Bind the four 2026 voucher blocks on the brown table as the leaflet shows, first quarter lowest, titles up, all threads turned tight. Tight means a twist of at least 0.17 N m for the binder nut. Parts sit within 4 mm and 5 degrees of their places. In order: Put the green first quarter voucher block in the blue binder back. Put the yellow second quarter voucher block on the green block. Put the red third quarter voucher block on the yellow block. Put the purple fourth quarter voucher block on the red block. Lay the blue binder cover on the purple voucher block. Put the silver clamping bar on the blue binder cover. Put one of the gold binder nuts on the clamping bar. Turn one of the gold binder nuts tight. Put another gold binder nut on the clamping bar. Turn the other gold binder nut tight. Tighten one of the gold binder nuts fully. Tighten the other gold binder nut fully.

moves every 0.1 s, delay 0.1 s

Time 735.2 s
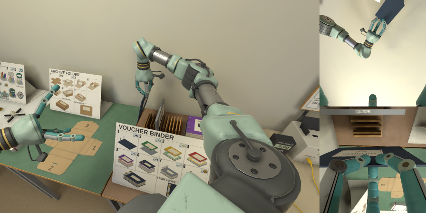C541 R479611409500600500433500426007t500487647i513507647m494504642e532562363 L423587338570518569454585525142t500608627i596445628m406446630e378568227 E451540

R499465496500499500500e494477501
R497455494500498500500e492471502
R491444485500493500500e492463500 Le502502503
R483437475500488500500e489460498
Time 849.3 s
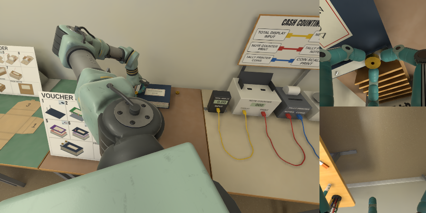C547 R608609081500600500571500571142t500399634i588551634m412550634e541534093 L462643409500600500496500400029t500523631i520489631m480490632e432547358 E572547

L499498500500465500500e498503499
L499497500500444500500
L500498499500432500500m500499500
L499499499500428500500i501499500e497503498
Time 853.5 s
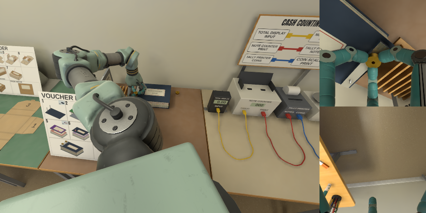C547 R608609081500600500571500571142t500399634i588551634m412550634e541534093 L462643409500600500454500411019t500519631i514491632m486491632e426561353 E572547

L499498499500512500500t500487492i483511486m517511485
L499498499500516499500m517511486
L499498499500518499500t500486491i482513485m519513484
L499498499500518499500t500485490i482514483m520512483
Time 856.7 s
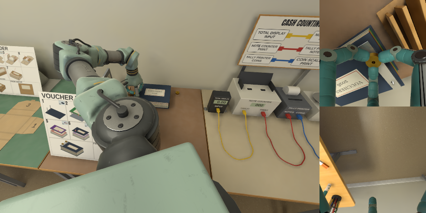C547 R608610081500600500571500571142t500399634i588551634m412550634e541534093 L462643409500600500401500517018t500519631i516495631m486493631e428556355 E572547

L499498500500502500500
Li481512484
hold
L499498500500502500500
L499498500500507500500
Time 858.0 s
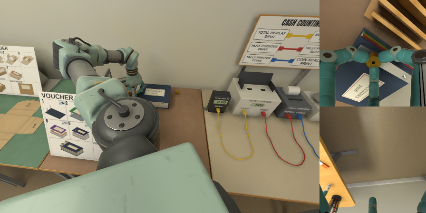C547 R608609081500600500571500571142t500399634i588551634m412550634e541534093 L462643409500600499415500553018t500519631i515493631m485494632e428555355 E572547

Lm522505485
hold
hold
hold
L500498500500507500500
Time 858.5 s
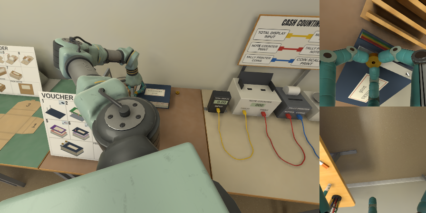C547 R608609081500600500571500571142t500399634i588551634m412550634e542534093 L462643409500600499420500560018t500519631i514492631m485495632e429554355 E572547

L499498500500513500500
L499498500501518500500
L500498500501519500500
L500498499500519500500e500500500
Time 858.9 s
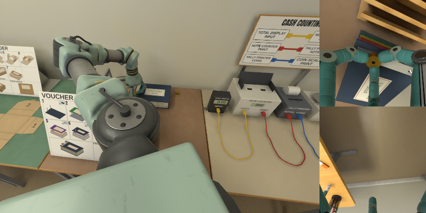C547 R608609081500600500571500571142t500399634i588551634m412550634e541534093 L462643409500600500428500570018t500519631i514492631m485495632e429554355 E572547

L500498499500518500500i483516483m523503485
L499498499500514500500
Lm521502486
hold
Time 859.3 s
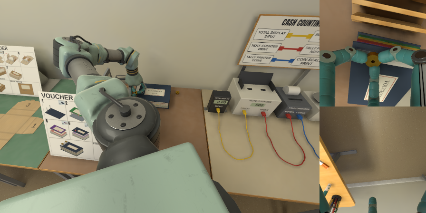C547 R608609081500600500571500571142t500399634i588551634m412550634e541534093 L462643409500600500442500581018t500519631i514490632m486495631e429553355 E572547

hold
Lt500485489i484518483m516508487
hold
Lt500492495i490509493m509505495
Lt500500501i499500500m501500500
Lt500501500i501500500m499499500
Lt500502499i502499499m498499499
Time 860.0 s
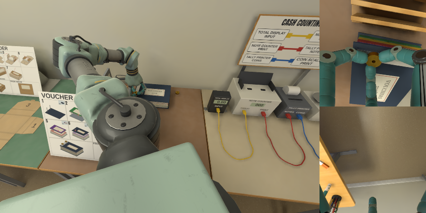C547 R608609081500600500571500571142t500399634i588551634m412550634e541534093 L462643409500600500443500582019t500520632i514490632m489490632e428553355 E572547

Lt500503499i503499499m498498499
Lt500505500i506498500m493497500
Li506498501m491498500
Lt500502501i504499501m493499501
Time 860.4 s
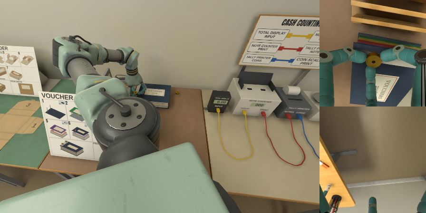C547 R608609081500600500571500571142t500399634i588551634m412550634e541534093 L462643409500600500444500583026t500524631i517489631m486487632e428553355 E572547

Lt500500501m496501501
hold
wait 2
L500495500
L500488500
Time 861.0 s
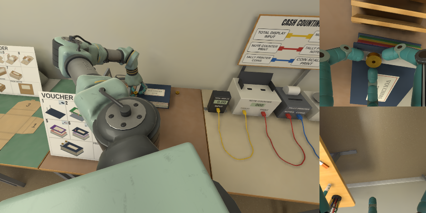C547 R608609081500600500571500571142t500399634i588551634m412550634e541534093 L462643409500600500444500583034t500525633i521488632m478487633e428553355 E572547

L499482500
L499478500
L499481499
hold
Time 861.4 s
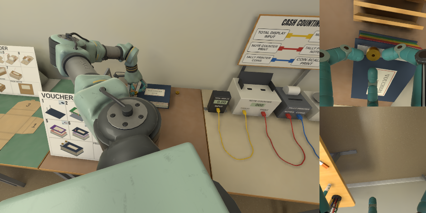C547 R608609081500600500571500571142t500399634i588551634m412550634e541534093 L462637409500600500443500583034t500525633i521488632m478487633e428551354 E572547

L499494499
hold
hold
hold
L499499500500490500500
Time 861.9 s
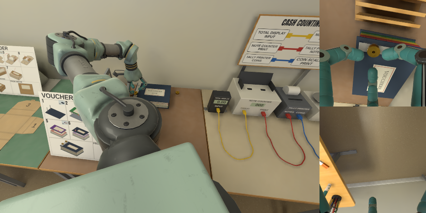C547 R608609081500600500571500571142t500399634i588551634m412550634e541534093 L462635409500600500444500583034t500525633i521488632m478487633e427550354 E572547

L499500500500478500500e499504500
L499500500500462500500
L499500501500452500500e499509498
L499500501500443500500
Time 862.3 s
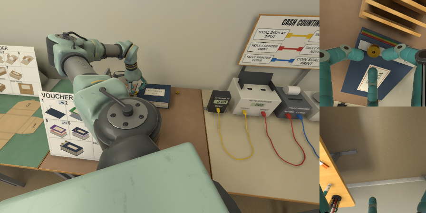C547 R608609081500600500571500571142t500399634i588551634m412550634e541533093 L462635409500600500424500565034t500525633i521488632m478487633e427550354 E572547

L499500501500440500500
L499500500500442500500e499509499
L498501500500447500500
L499506500500460500500
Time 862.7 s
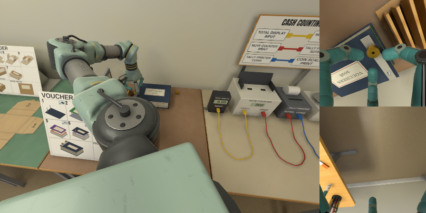C547 R608609081500600500571500571142t500399634i588551634m412550634e541534093 L462636409500600500400500505034t500525633i521488632m478487633e426553353 E572547

L498513500500473500500
L499518500500486500500
L500519500
L500514500500498500500
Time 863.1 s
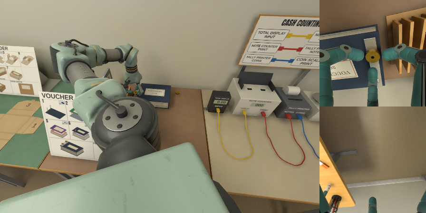C547 R608609081500600500571500571142t500399634i588551634m412550634e541534093 L462640409500600500403500475034t500525633i521488632m478487633e427556354 E572547

hold
hold
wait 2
L498497499t500491500i493504500m507504500
L498496498501500500500t500497499i498502499m503502499
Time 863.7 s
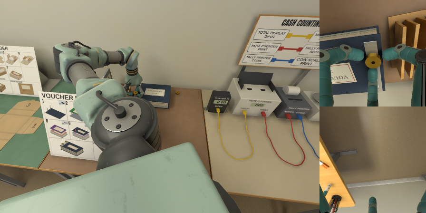C547 R608609081500600500571500571142t500399634i588551634m412550634e541534093 L462643409500600500404500474034t500525633i521488632m478487633e428558354 E572547

Lt500492496i490506494m510506494
Lt500497500i496502500m505503500
Lt500498501i500500502m499499501
Lt500499500i496502499m505502498
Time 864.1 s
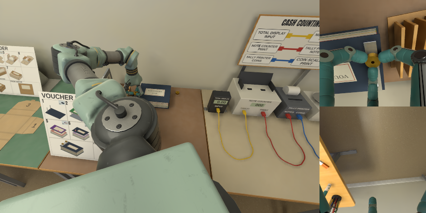C547 R608609081500600500571500571142t500399634i588551634m412550634e541534093 L462642409500600500404500474021t500519631i516491630m483491631e427557354 E572547

Lt500492494i487507490m514508489
Lt500487489i480512481m522512481
L499499500500504500500t500487490i480511483m521512482
L499499500500508500500i481511484
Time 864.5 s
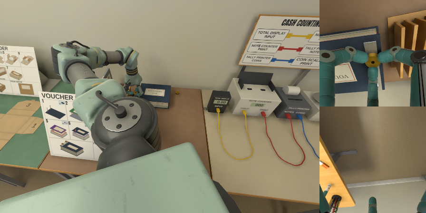C547 R608609081500600500571500571142t500399634i588551634m412550634e541534093 L462642409500600500404500474020t500518631i515491631m484491631e427557354 E572547

L499499500500511500500t500487491
L499499500500512499500
L499499500500512499500e499501499
L499499500500513500500
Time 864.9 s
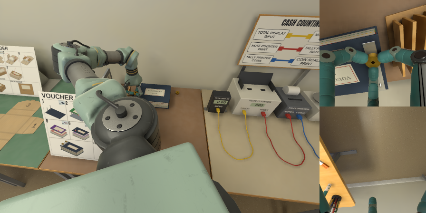C547 R608609081500600500571500571142t500399634i588551634m412550634e541534094 L462642409500600500401500483020t500518631i514491631m483492631e427557354 E572547

L499499500500513500500
L499499500500513500500i482513484m523509483
L499499500500512500500
L499499499500511500500
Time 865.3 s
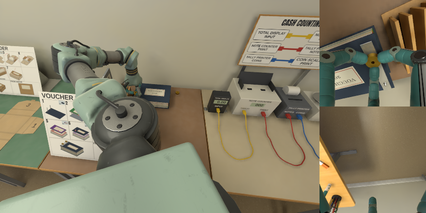C547 R608609081500600500571500571142t500399634i588551634m412550634e541534093 L462642409500600500400500498020t500517631i513489631m483493631e427557354 E572547

L499499499500508500500
Li483515483m523506483
hold
hold
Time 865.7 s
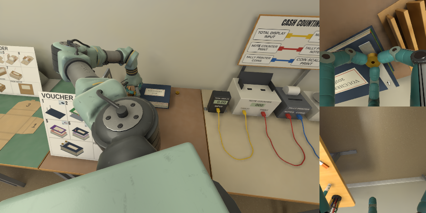C547 R608609081500600500571500571142t500399634i588551634m412550634e541534093 L462642409500600500400500507019t500517631i513489631m483494631e427556354 E572547

L499499500500505500500i484516483
L499499500500509500500
L499498500500509500500
Li484517483m524505483
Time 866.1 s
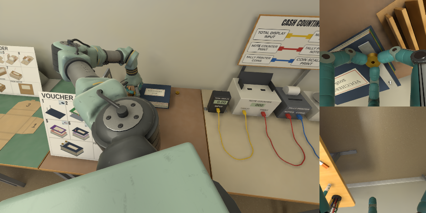C547 R608609081500600500571500571142t500399634i588551634m412550634e541534093 L462642409500600500401500512020t500518631i513489631m483494631e427556354 E572547

hold
L499499499
Li485518483m524504483
hold
L499499499500503500500
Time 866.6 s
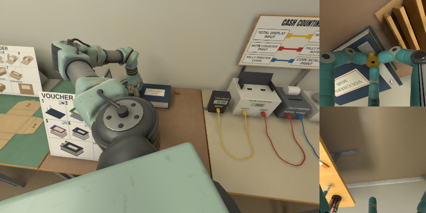C547 R608609081500600500571500571142t500399634i588551634m412550634e541534093 L462642409500600500401500515019t500518631i513489631m483493631e427556354 E572547

L499499499500507500500
L499499499500509500500
hold
Li485519482m524504483
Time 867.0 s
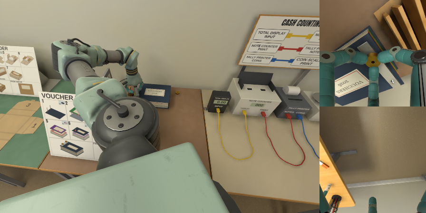C547 R608609081500600500571500571142t500399634i588551634m412550634e541534093 L462642409500600500402500520019t500518631i514489631m483493631e427555354 E572547

hold
hold
L499499499500506500500e499503499
L499499499500509500500m524503483
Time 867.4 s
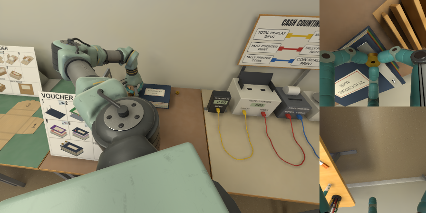C547 R608609081500600500571500571142t500399634i588551634m412550634e541534093 L462642409500600500402500522019t500518631i514490631m484493631e428555354 E572547

L499499499500509500500
hold
hold
hold
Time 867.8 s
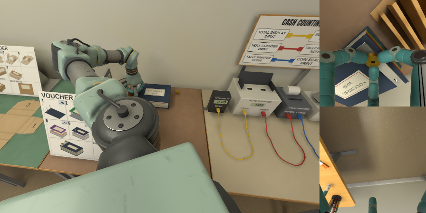C547 R608609081500600500571500571142t500399634i588551634m412550634e541534093 L462642409500600500404500529019t500518631i514490631m484493631e427555354 E572547

L499499499500506499500
L499499499500509499500i485520481m525502483
L499499499500509500500
L499499499500506500500
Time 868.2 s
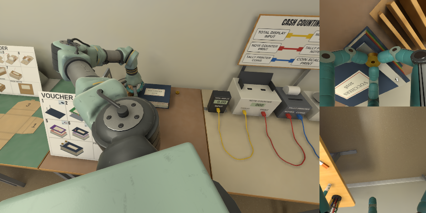C547 R608609081500600500571500571142t500399634i588551634m412550634e541534093 L462642409500600500406500533019t500518631i514490631m484493631e427555354 E572547

Li485519482m521507484
hold
hold
L498499499500506500500m519510485
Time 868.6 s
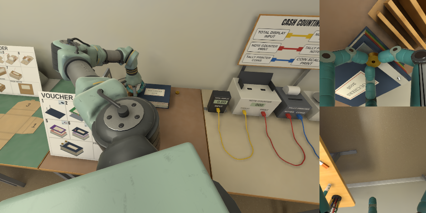C547 R608609081500600500571500571142t500399634i588551634m412550634e541534093 L462642409500600500407500537020t500518631i514491631m487487631e427555354 E572547

L498499499500509500500
L499499499500509500500
hold
hold
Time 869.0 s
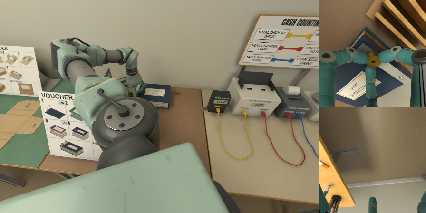C547 R608609081500600500571500571142t500399634i588551634m412550634e541533093 L462642409500600501410500543019t500519631i513491631m487488631e427555354 E572547

L498499500i486519482m519510485
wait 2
L498499500499506500500m518511485
L498499500499509500500
L498499500500509500500
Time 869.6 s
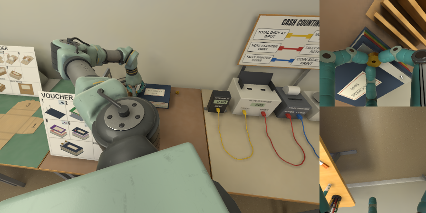C547 R608609081500600500571500571142t500399634i588551634m412550634e541533093 L462642409500600501410500544019t500519631i513491631m487488631e427555354 E572547

L499499500500506500500
Li484513484m519512485
hold
hold
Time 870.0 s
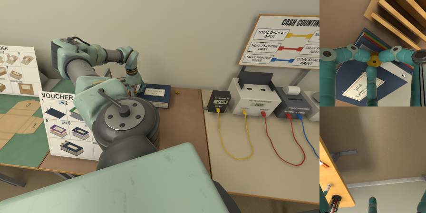C547 R608609082500600500571500571142t500399634i588551634m412550634e541534094 L462642409500600500414500551020t500519632i516496630m486489632e428554355 E572547

L499500501500505500500t500485489m519512483
L499500501500509500500
L499500501500509500500i483511485m519513484
hold
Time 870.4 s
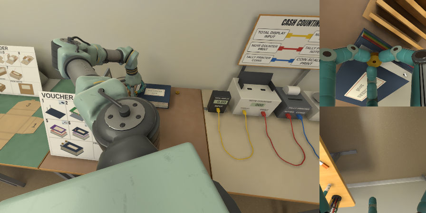C547 R608609082500600500571500571142t500399634i588551634m412550634e541534094 L462642409500600500417500555020t500519632i516496630m485490632e428554355 E572547

L499500501
hold
Li483511485m519513483
hold
L499500501500503500500
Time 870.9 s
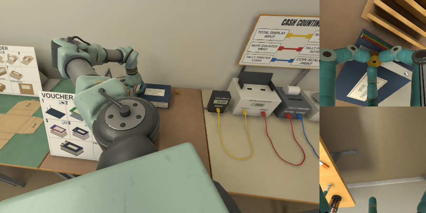C547 R608609082500600500571500571142t500399634i588551634m412550634e541534094 L462642409500600500418500558020t500519632i515495630m485490632e428554355 E572547

L499500501500507500500
L499500501500508500500i483510485m519514483
L499500501500507500500
hold
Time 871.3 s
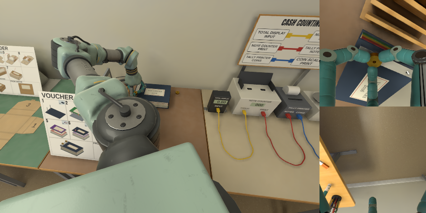C547 R608609082500600500571500571142t500399634i588551634m412550634e541534094 L461642409500600500422500562020t500519632i515495630m484490632e428553355 E572547

hold
hold
L500500501500504500500
L500500501500508500500i484510486m519514483e501502501
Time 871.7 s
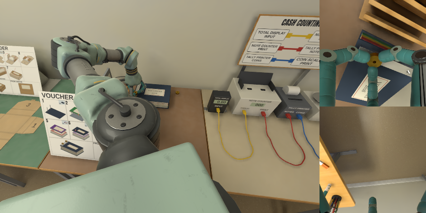C547 R608609082500600500571500571142t500399634i588551634m412550634e541534094 L462642409500600500423500564020t500519632i514495630m484491632e428553355 E572547

L500500501500508500500
hold
hold
hold
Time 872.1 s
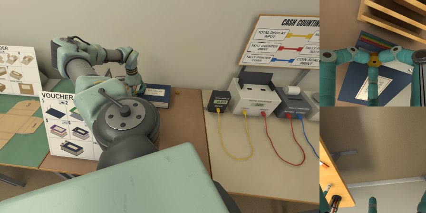C547 R608609082500600500571500571142t500399634i588551634m412550634e541534094 L462642409500600501428500569019t500519632i514494630m484491632e428554355 E572547

L500500501500505500500
L500500501500508500500
L500500501500508500500
hold
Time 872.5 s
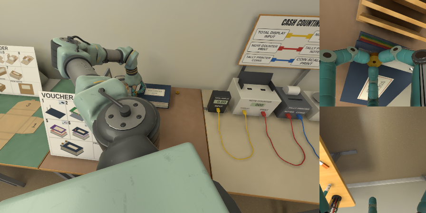C547 R608609082500600500571500571142t500399634i588551634m412550634e541534094 L461642409500600501432499573019t500519631i514493630m483492632e428553355 E572547

hold
hold
L500500501500504500500
L500500501500508500500
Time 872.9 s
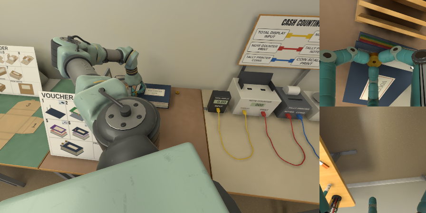C547 R608609082500600500571500571142t500399634i588551634m412550634e541534094 L461642409500600501434499575019t500519631i514493630m483492632e428553355 E572547

L500500501500508500500
hold
hold
hold
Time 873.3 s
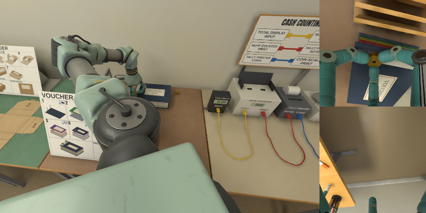C547 R608609082500600500571500571142t500399634i588551634m412550634e541534094 L461642409499600501439499580019t500519631i513493630m483493632e428553355 E572547

L500500501500505499500
L500500501500509499500t500485489i486512487m520512482
hold
L500500501500506500500
hold
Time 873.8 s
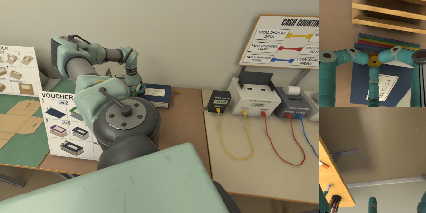C547 R608609082500600500571500571142t500399634i588551634m412550634e541534094 L461642409500600501444500583019t500519631i513492630m482493632e428553355 E572547

hold
hold
L501500501500505500500
L501500501500509500500
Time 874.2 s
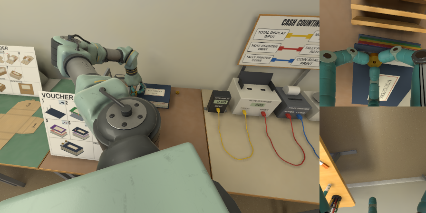C547 R608609082500600500571500571142t500399634i588551634m412550634e541534094 L461642409500600501446499584019t500519631i513492630m482494632e428552355 E572547

Li487513488m522510482
L501500501
hold
hold
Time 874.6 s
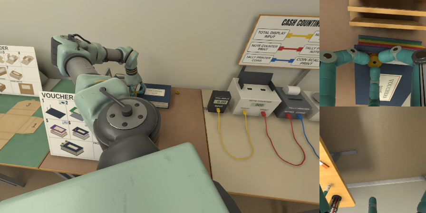C547 R608609082500600500571500571142t500399634i588551634m412550634e542534094 L461642409500600501451499587020t500519631i512492630m481494632e428552355 E572547

L501500501500507499500
L501500501500510499500i488514488m524509481e500503500
L501500501500510500500
hold
hold
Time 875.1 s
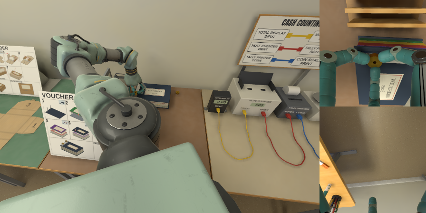C547 R608609082500600500571500571142t500399634i588551634m412550634e542534094 L461642409500600500457500590020t500519631i512493630m481494632e428552355 E572547

hold
L502500501500506499500
L502500501500509499500
L502500501500509500500t499485489i488513489m525508481
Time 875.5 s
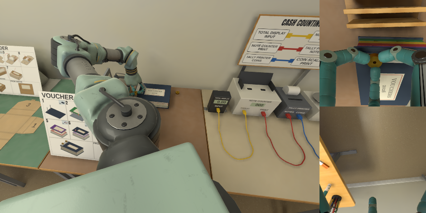C547 R608609082500600500571500571142t500399634i588551634m412550634e542534094 L461642409500600500459499591020t500519631i513493630m480494632e428553355 E572547

L502500501500507500500
hold
hold
Lt499485489m526507481
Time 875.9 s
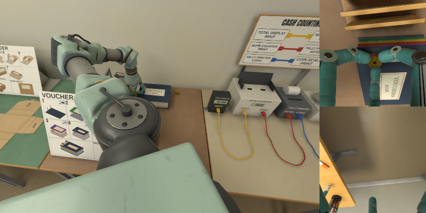C547 R608609082500600500571500571142t500399634i588551634m412550634e542534094 L461642409500600500466500594020t500519631i513494630m480494632e428552355 E572547

hold
Lt500492495i494506496m514505492
Lt500501500i499500500m501500500
Lt500502500i501499500m499499500
Lt500503500i502499500m497498500
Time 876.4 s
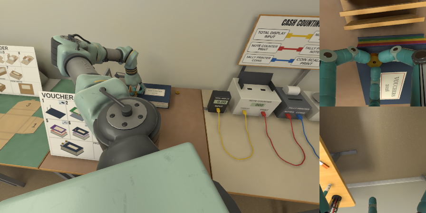C547 R608609082500600500571500571142t500399634i588551634m412550634e542534094 L461642409500600500466500594021t500519631i514494630m480495632e428552355 E572547

Lt500504500i503498500m496498500
Lt500505500i506496501m497497500
Lt500503501i507494502m499496501
Li506494502m501496501
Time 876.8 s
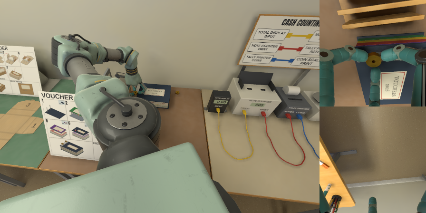C547 R608609081500600500571500571142t500399634i588551634m412550634e541534093 L462642409500600500467500595030t500524631i518492631m477492632e428552355 E572547

Li502497502
Li500499501m501498500
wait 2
L499495499
L499488499
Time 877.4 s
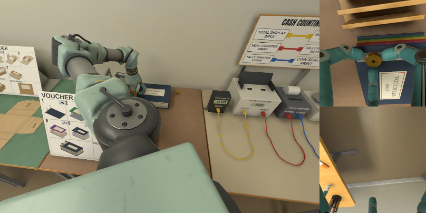C547 R608609081500600500571500571142t500399634i588551634m412550634e541534093 L462642409500600500467500595034t500525632i522488633m478488633e428552355 E572547

L499482499
L499479499
L499481500
hold
